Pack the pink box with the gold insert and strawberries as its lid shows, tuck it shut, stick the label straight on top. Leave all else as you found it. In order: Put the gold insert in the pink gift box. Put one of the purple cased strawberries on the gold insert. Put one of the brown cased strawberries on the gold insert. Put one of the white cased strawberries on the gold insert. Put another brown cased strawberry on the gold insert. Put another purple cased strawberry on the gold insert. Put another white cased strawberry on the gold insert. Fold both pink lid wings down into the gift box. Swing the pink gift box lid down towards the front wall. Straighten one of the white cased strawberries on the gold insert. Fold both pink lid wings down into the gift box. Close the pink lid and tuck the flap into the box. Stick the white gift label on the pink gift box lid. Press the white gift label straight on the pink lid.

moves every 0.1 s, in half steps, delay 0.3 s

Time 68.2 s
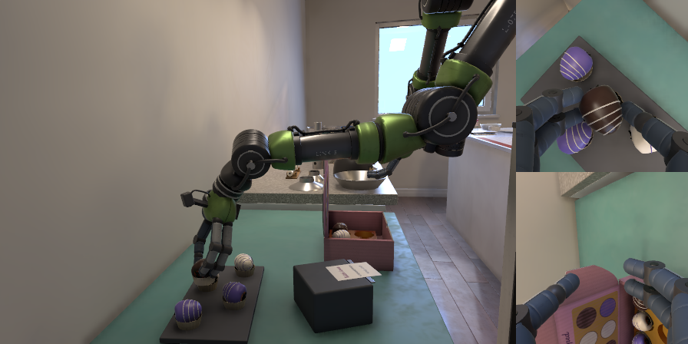C510 R578549535423557528558581493044t500469646i512529647m488530647e646501597 L477572427470590467450515585035t500526645i512474646m488476646e586511429

L634468502500518500500
L632470504500518498500
L634470504500518498500
L634470504500518498500
L634472502500518500500
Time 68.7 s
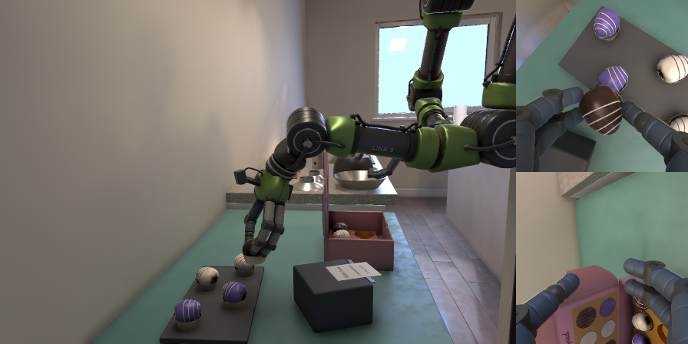C510 R579549535423557528558581493044t500469646i512529647m488530647e647501597 L504564428466590471461515591035t500526645i512474646m488476646e613521428

L633474508500520500500
L631480514500520500500
L622490536500520500500
L603500565500518500500
L585510592500516498500
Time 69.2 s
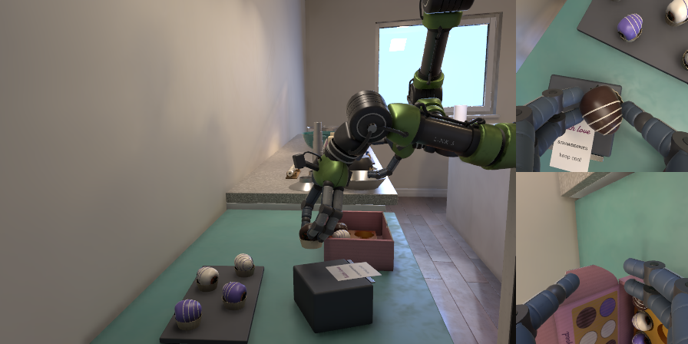C510 R579549535423557528558581493044t500469646i512529647m488530647e647501597 L529559429463589475473515595035t500526645i512474646m488476646e639522428

L573514607500514498500
L568518613500512498500
L568518613500512500500
L566516615500512500500
L568516615502512500500
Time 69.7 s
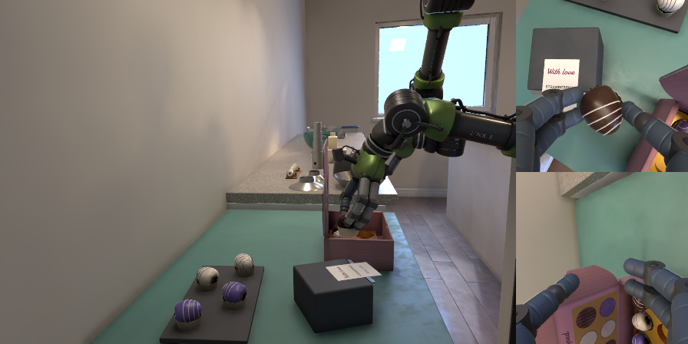C510 R579549535423557528558581493044t500469646i512529647m488530647e647501597 L547561448461589479484516597035t500526645i512474646m488476646e655519422

L563524609502512500500
L559540597502512500500
L544554574
L528560545502506500500
L513550521
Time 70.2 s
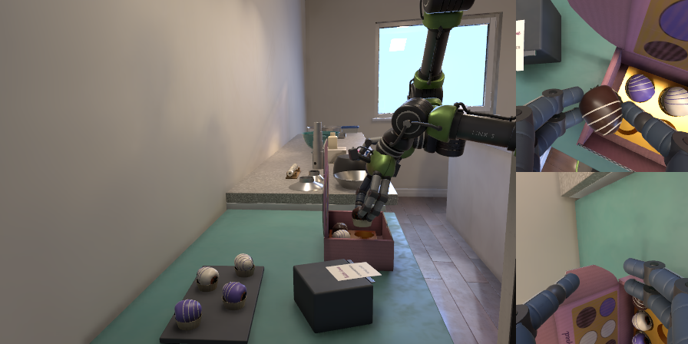C510 R579549535423557528558581493044t500469646i512529647m488530647e647501597 L561567473459589482493516598035t500526645i512474646m488476646e652518411

L504532506
hold
hold
hold
hold
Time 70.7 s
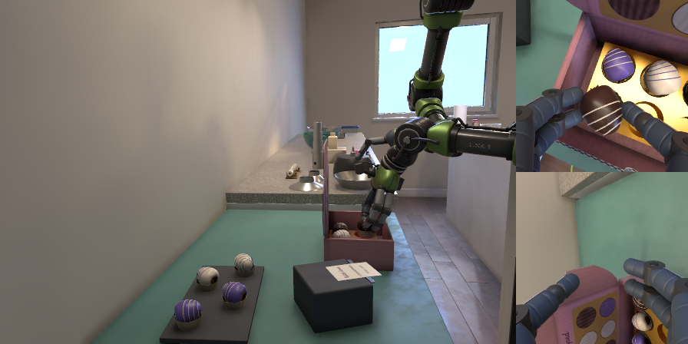C510 R579549535423557528558581493044t500469646i512529647m488530647e647501597 L563575477458589484495516599034t500526645i512474646m488476646e650518409

L502518498
L502536496
L502550496
L502552496
L500550498
L500544500
